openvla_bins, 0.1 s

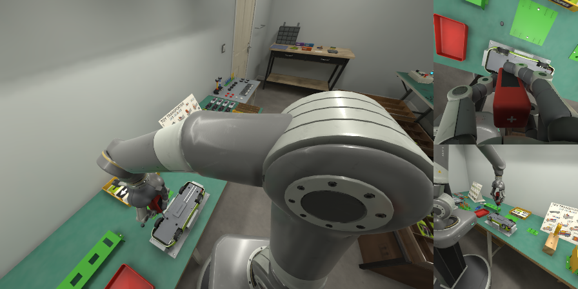R -231 231 549, -1 71 70, 20 -69 70, 36, tips 0 -26 174, 30 4 176, 0 33 178, -30 2 176. Base. Camera 812, 0 -70 -71

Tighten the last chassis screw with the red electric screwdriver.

128 128 128 128 128 128 35 128 128 128 128 128 128 128 128 128 128 128 128 128 128 128
